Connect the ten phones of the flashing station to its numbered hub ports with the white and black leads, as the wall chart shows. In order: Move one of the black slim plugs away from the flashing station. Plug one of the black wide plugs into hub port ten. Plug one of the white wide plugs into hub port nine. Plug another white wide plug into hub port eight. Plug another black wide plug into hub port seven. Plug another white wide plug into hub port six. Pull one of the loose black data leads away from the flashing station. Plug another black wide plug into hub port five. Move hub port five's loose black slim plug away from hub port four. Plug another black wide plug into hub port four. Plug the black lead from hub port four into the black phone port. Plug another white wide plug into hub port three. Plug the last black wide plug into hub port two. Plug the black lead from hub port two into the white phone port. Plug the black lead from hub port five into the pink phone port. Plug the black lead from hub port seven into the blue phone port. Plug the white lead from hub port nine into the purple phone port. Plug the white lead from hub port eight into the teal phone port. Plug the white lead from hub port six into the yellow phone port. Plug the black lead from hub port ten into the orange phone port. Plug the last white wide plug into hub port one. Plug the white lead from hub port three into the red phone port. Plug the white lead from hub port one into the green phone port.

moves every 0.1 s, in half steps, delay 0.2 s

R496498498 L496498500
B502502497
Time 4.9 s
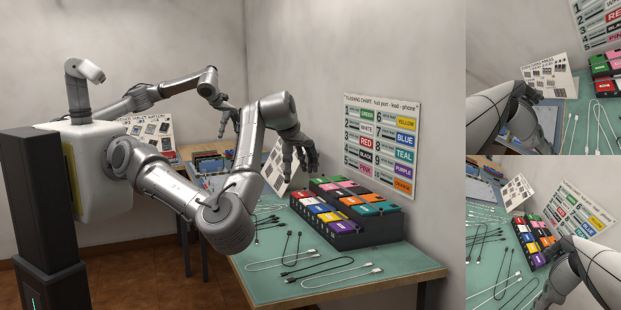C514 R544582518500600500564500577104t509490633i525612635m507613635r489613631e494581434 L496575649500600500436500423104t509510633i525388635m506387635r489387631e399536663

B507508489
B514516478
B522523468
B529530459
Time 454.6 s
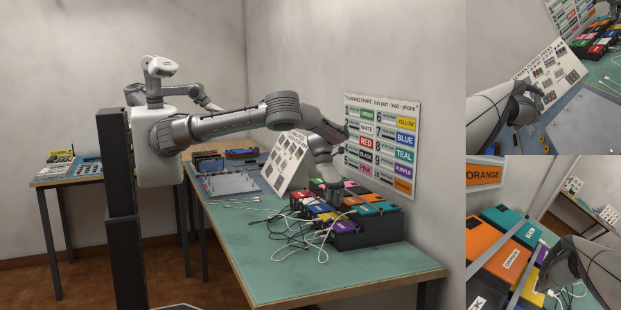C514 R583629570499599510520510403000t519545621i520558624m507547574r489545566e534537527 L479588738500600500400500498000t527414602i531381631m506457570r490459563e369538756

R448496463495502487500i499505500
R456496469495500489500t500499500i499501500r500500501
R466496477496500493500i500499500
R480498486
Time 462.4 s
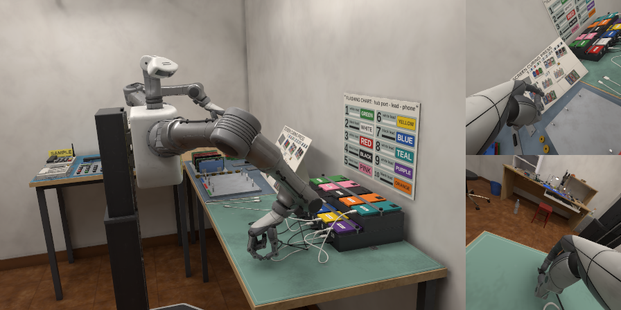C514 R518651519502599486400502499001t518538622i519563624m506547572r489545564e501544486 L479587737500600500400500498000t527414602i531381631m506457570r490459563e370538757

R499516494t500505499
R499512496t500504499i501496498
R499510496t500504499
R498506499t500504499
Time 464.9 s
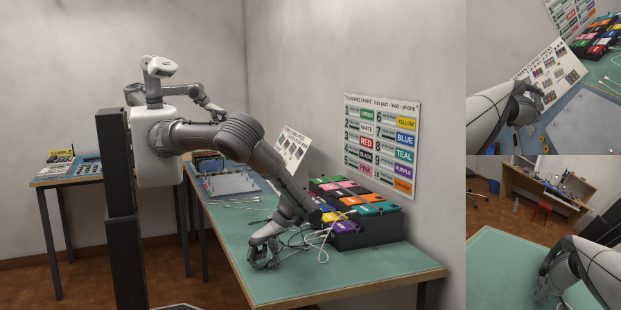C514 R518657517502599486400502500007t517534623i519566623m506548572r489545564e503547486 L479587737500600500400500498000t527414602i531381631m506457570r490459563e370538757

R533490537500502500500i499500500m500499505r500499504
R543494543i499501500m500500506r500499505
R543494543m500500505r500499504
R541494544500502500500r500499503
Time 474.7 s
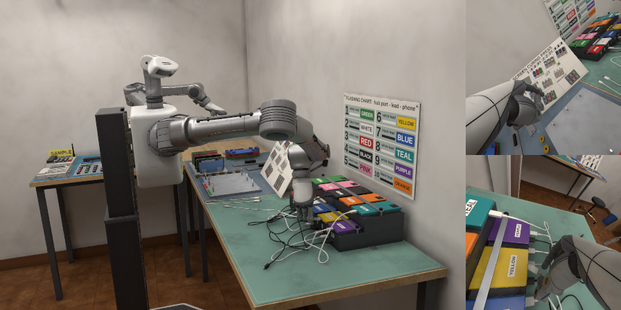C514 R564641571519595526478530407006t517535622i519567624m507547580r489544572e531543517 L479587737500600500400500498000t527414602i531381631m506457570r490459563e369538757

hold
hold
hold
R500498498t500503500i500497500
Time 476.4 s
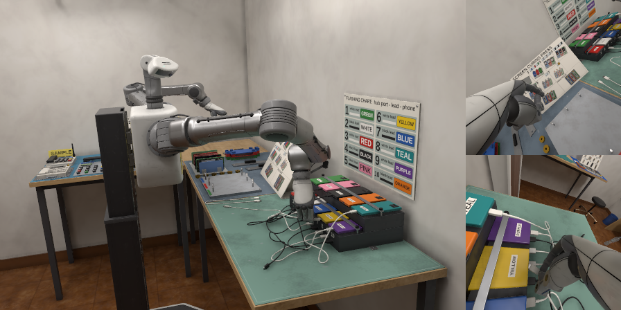C514 R565642571519595526478530407000t518543622i520558624m507547576r489544569e531543517 L479587737500600500400500498000t527414602i531381631m506457570r490459563e369538757

R500498492499474504500t500504498i501496498m500500497r500500497e494488493
R501496487499470506500t500503499i500497499m500500497r500501497
R501496487499468506500m500501498
R503496487499468506500t501504498i501496498r500501499
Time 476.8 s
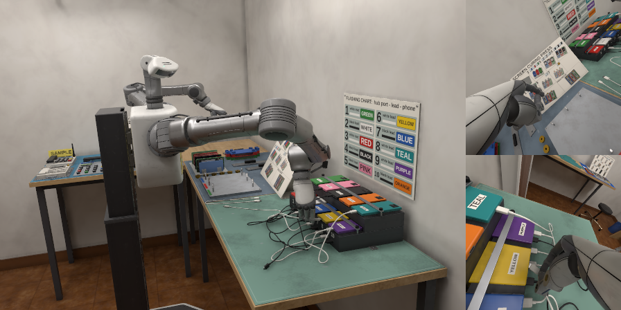C514 R564642571513595528489530405000t518542622i520557623m507547573r489544565e530542517 L479588737500600500400500498000t527414602i531381631m506457570r490459563e369538757

R505498488499468506500t501505498m500501499r500501499
R505498488499468506500t501506498i501495498m500500499
R508496490499472504500i501494497m500500498r500501498
R509498494500482502500t501507497i501493497m500500498
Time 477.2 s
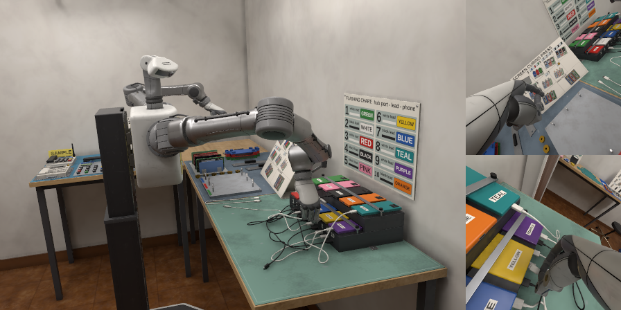C514 R564642569503596529508529405000t518542622i520557623m507548571r489545563e528541514 L479587737500600500400500498000t527414602i531381631m506457570r490459563e369538757

R510498500t501508496m500501498
Rt501508496r500501499
R509500502t501508497
hold
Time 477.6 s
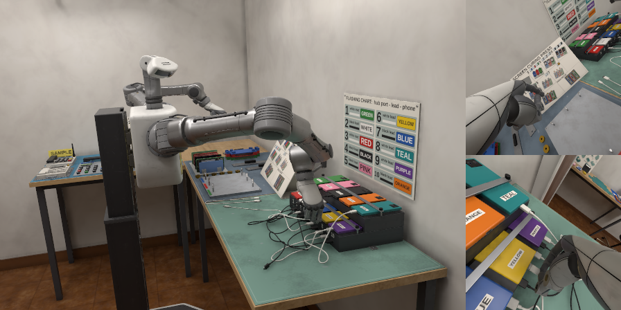C514 R565641567496596529520529407000t518542622i519557624m507548569r489546561e527541513 L479587737500600500400500498000t527414602i531381631m506457570r490459563e370538757

hold
hold
R509500502
R513500503
R515500505
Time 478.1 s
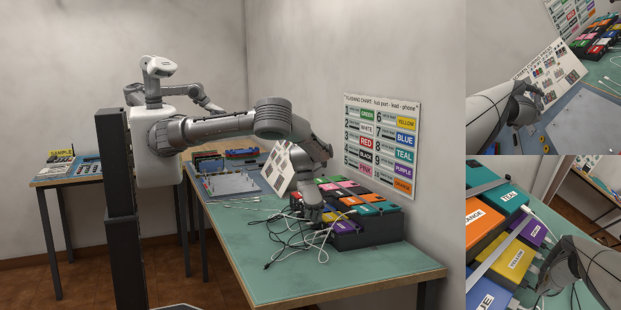C514 R565641567496596529520529407000t518542622i519557624m507549568r489547561e527541513 L479587737500600500400500498000t527414602i531381631m506457570r490459563e370538757

R515500505
hold
hold
R506498501
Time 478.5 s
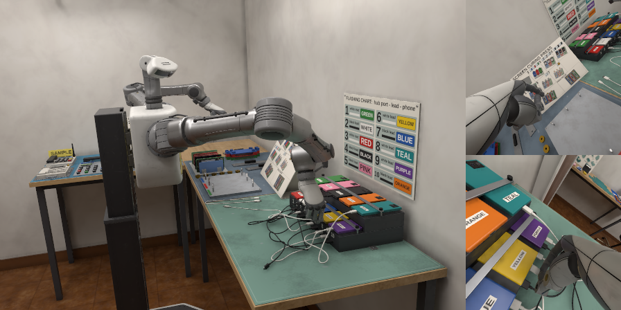C514 R566642568496596529520529407000t518543622i519557624m507549568r489547561e528541513 L479587737500600500400500498000t527414602i531381631m506457570r490459563e370538757

R502498500
R498500499
R496500499t501508497i502492496m500500499
hold
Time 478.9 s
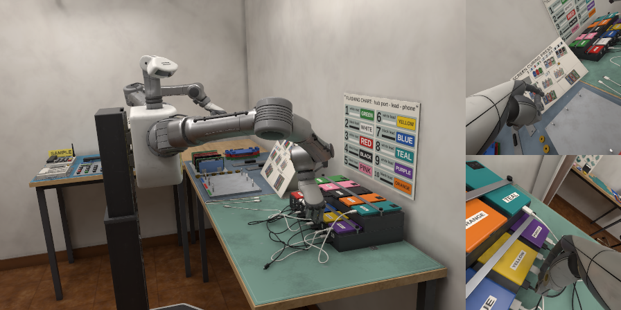C514 R566641567496596529521529407000t518543622i519557624m507549568r489547561e528541513 L479587737500600500400500498000t527414602i531381631m506457570r490459563e370538757

R496498499
hold
hold
hold
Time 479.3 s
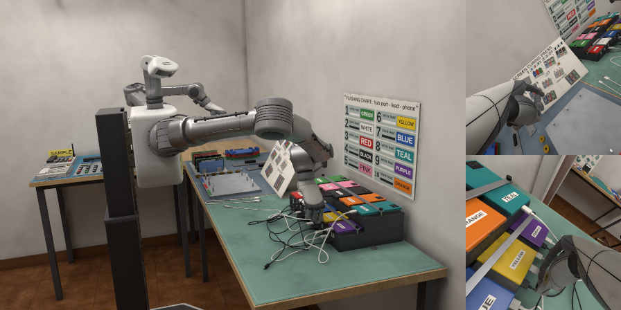C514 R566641567497596529521529407000t518543622i520557624m507549567r489547561e527541513 L479587737500600500400500498000t527414602i531381631m506457570r490459563e370538757

Rt501508497
Rt500504498i500496497m500499503r500499502
Rt499497499i499503499m500498508r500499506
Rt499492500i499509500m500500509r500496508
Rt498491500i498510500m500499510r500497507
Rr500499505
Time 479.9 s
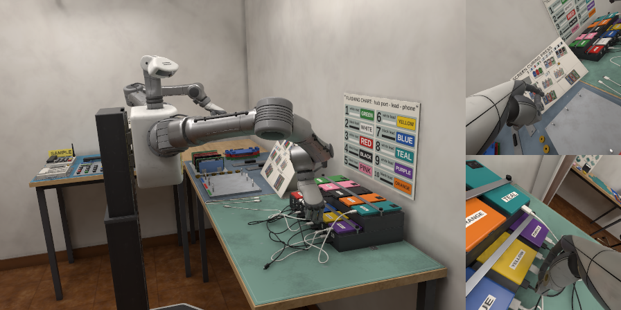C514 R566641567496596529520529407000t518542622i520559623m507547573r489546564e527541513 L479587737500600500400500498000t527414602i531381631m506457570r490459563e369538757

Ri499502500m499500502r500500503
Rt500499500m499500501
hold
hold
hold
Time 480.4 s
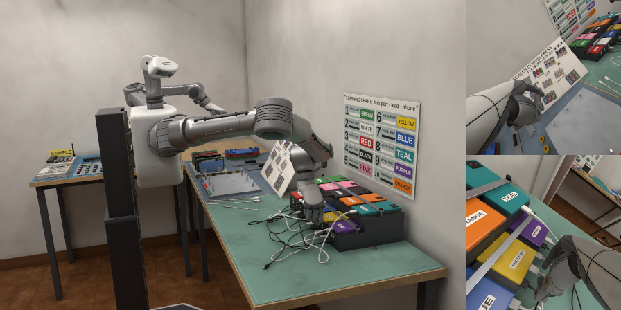C514 R566641567496596529520529407007t517534622i518567624m506547580r489543571e527541513 L479587737500600500400500498000t527414602i531381631m506457570r490459563e369538757

R498490499
R493480497500502500500
R479462491498512500500
R464448480498528499500
R454462470493558497500e484476485
